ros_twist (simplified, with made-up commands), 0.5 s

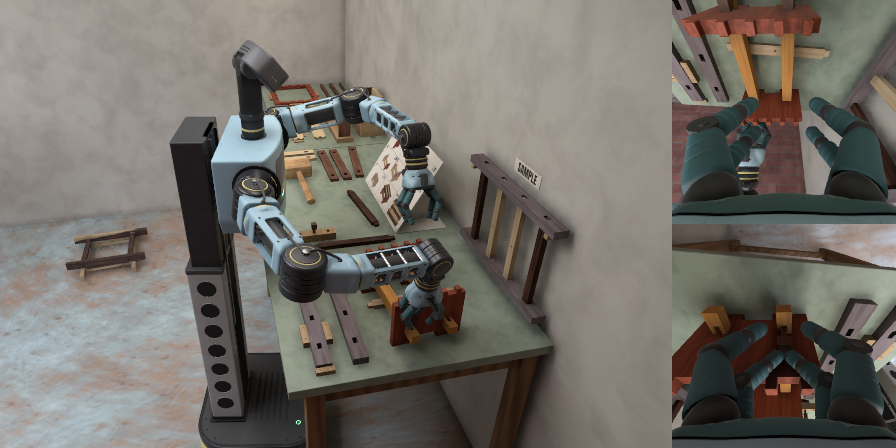R 470 -330 123, -6 22 -97, -96 -28 -1, 34, tips 18 -25 131, 19 25 131, -19 8 131, -19 -8 131. L 504 -93 272, 10 -33 -94, 96 28 0, 52, tips 19 34 131, 19 -34 131, -19 -35 131, -19 34 131. Base. Camera 253 -1308 1010, 1 85 -53, 100 -2 0

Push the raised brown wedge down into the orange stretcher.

right_twist: {linear: {x: -0.002, y: 0.001, z: -0.035}, angular: {x: -0.02, y: 0.00, z: 0.00}}
right_gripper: {position: 0.034}
right_thumb: {thumb_x: 0.000, thumb_y: 0.000, thumb_z: 0.000}
right_index: {index_x: 0.000, index_y: 0.000, index_z: 0.000}
right_middle: {middle_x: 0.000, middle_y: 0.000, middle_z: 0.000}
right_ring: {ring_x: 0.000, ring_y: 0.000, ring_z: 0.000}
left_twist: {linear: {x: 0.000, y: 0.000, z: 0.000}, angular: {x: 0.00, y: 0.00, z: 0.00}}
left_gripper: {position: 0.052}
left_thumb: {thumb_x: 0.000, thumb_y: 0.000, thumb_z: 0.000}
left_index: {index_x: 0.000, index_y: 0.000, index_z: 0.000}
left_middle: {middle_x: 0.000, middle_y: 0.000, middle_z: 0.000}
left_ring: {ring_x: 0.000, ring_y: 0.000, ring_z: 0.000}
cmd_vel: {linear: {x: 0.000, y: 0.000}, angular: {z: 0.000}}
